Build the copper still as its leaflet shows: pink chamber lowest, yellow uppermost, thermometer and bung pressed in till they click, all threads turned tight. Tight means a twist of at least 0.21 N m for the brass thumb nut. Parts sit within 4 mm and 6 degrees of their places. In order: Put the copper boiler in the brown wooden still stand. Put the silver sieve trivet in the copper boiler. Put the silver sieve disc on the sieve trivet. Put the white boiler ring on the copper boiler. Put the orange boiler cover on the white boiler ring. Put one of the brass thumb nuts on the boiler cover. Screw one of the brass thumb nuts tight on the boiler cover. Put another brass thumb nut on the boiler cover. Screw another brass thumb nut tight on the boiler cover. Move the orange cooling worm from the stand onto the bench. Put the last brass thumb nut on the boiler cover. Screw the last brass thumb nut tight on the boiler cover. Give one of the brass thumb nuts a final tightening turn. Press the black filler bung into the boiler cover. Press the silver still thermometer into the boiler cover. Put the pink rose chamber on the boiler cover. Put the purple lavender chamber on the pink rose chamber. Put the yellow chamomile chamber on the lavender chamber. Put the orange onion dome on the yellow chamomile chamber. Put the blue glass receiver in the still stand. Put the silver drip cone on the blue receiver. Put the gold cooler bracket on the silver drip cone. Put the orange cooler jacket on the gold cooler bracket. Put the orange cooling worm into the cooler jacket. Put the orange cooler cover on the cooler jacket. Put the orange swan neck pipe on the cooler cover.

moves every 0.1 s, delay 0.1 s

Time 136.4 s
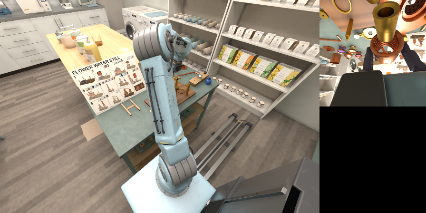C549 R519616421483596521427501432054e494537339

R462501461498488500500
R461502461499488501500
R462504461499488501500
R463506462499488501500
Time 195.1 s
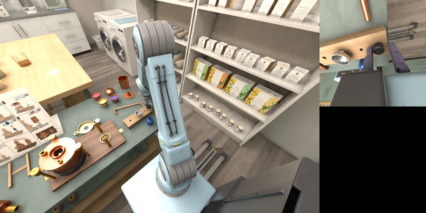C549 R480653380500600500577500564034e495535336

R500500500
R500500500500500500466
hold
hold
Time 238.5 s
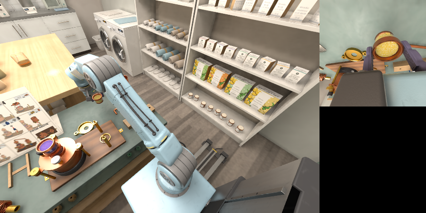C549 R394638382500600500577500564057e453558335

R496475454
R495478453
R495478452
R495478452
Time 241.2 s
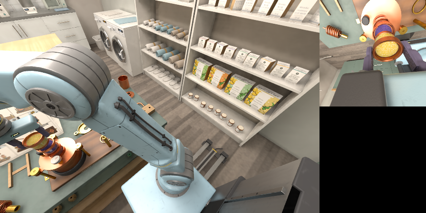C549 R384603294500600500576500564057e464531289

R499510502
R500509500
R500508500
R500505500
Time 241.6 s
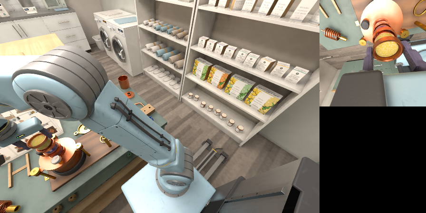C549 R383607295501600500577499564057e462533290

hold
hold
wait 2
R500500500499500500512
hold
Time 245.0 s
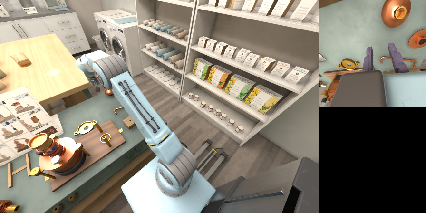C549 R398637407491599511576500565033e457560343

R505514539501500501500
R503510527502500501500
R502505515
hold
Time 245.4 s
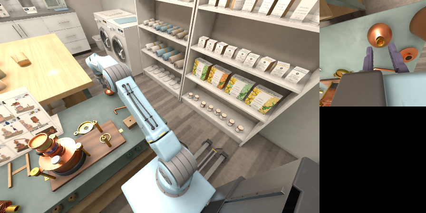C549 R400642422489599513576500565033e457574353

hold
R500500500
hold
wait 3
R500508500
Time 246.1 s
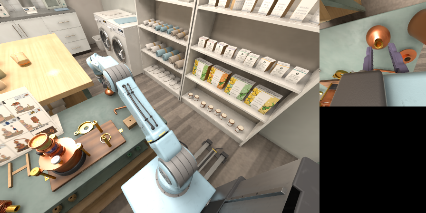C549 R400642423489598513576500565033e457575354

R501516501
R501518501499501500500
R502513501
R501506501500500501500
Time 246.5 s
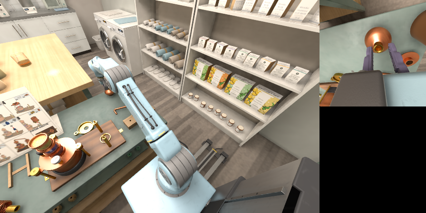C549 R401648423489599513576500564033e457577355

R501502501
hold
R500500500
R500500500500500500467
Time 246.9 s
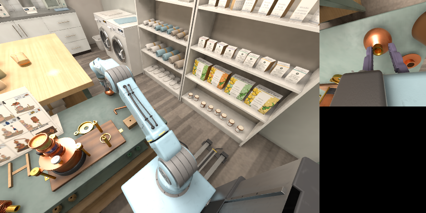C549 R401649423488598513576501564033e457577356

hold
hold
hold
hold
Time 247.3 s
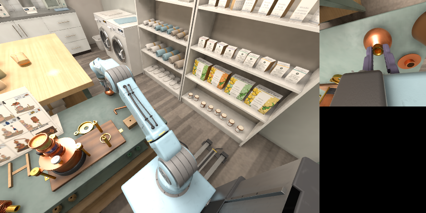C549 R401649423488598513576501564022e457577356

hold
hold
hold
R500492500
R500482498
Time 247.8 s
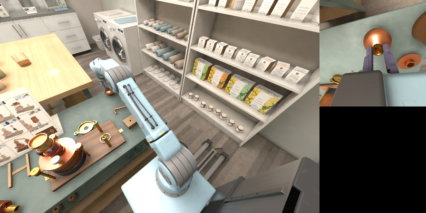C549 R401649423488598513576501564021e457577355

R499468493
R498460485
R498460475
R497465465500500499500
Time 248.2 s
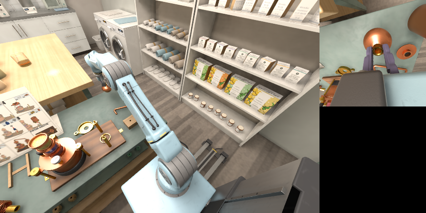C549 R401635419488598513577501564021e458570352

R495471458
R495477454
R495479453
R495480453
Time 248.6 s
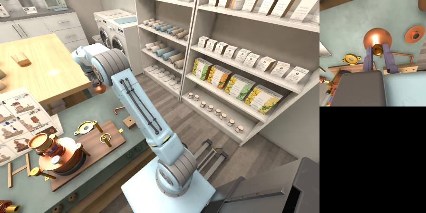C549 R399623400489598513577500564021e460554339

R495480452
R496480453
R495480453
R495480453
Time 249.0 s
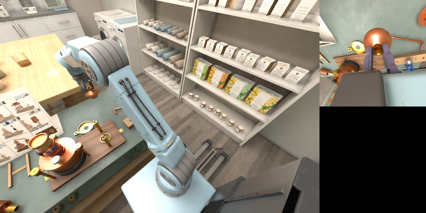C549 R397614379489598513577500564021e463542325

R495480452
R495479452
R495480453
R495480453
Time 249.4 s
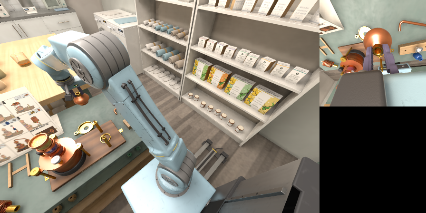C549 R394606358489598513577500564021e467534312

R495480453
R495480453
R496480453
R495480453
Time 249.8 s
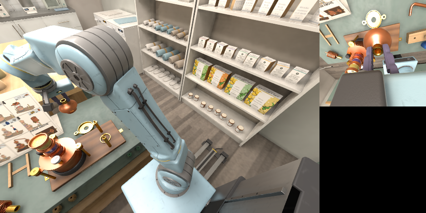C549 R392598340489598514577500564021e471529302

R495480453
R495481452
R495480452
R495482453
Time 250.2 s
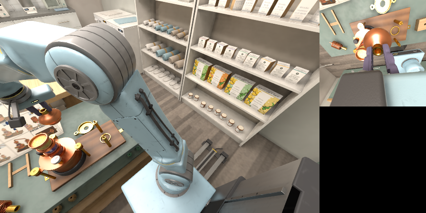C549 R390588316489598514577500564021e475526293

R496487456
R497494462
R497502475
R498508488
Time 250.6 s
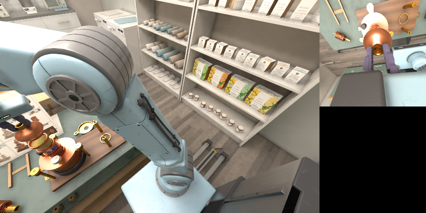C549 R388584299489598514577500564021e475526287

R499507495
hold
hold
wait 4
R498504503
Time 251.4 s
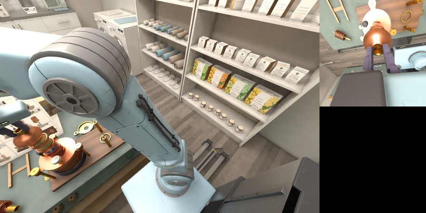C549 R388586296489598514576500564021e475526286

R497508505
R497510504
R499508502
R500508501500500499500
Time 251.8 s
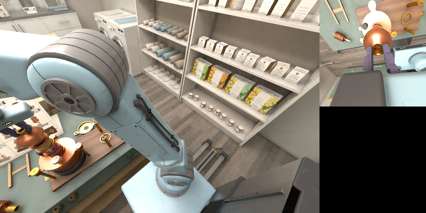C549 R387589298489598514576500564021e473527287

R500507500
R500504500
hold
hold
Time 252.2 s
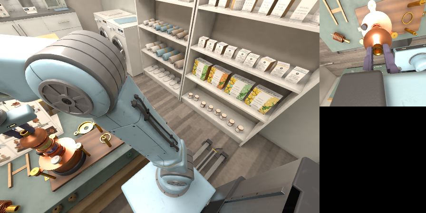C549 R387592298490599514576499564021e472527287

hold
hold
R500501500500500500512
hold
hold
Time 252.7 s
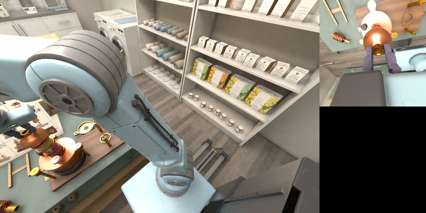C549 R387592298490599514576499564029e472527287

hold
R499496499
R498490499
R500486501
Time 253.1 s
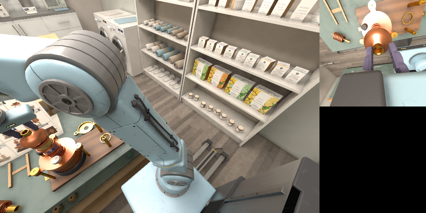C549 R386591298490599514577499564033e472527287

R504484506499500500500
R511490516499500499500
R519504528499500499500
R525515535498500499500
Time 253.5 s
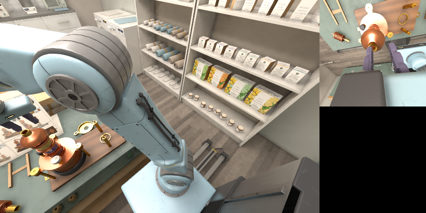C549 R390586303490599513576499565033e475526288

R529520536
R530523535499500499500
R531525533499500498500
R532525532499500498500
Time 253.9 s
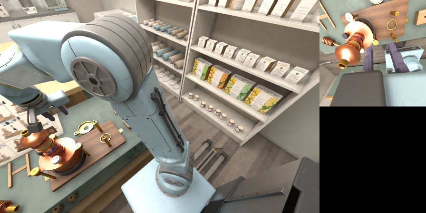C549 R402596318492599510576500565033e482523292

R534525531498500499500
R534525529498500499500
R536525528
R537525526499500498500
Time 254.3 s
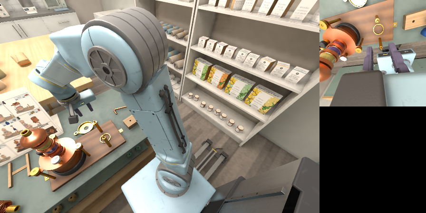C549 R417607332493600507576500565033e487522295

R538525524499500498500
R539526523499500498500
R541525521499501499500
R541525519499501499500
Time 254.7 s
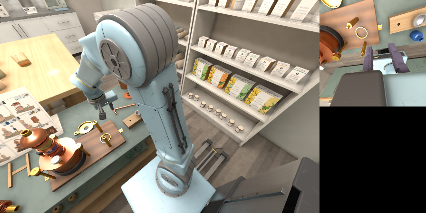C549 R435618342496600505576500565033e491522298

R542525518498500498500
R542525516
R544525514499500499500
R545524511499500498500
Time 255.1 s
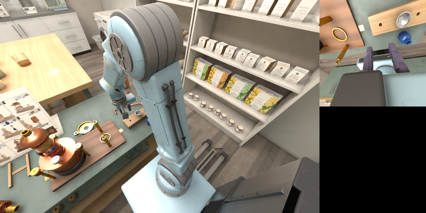C549 R454630350497600503576500565033e493522303

R545525510499500498500
R544524509499500499500
R542522507499500499500
R535518504499500498500
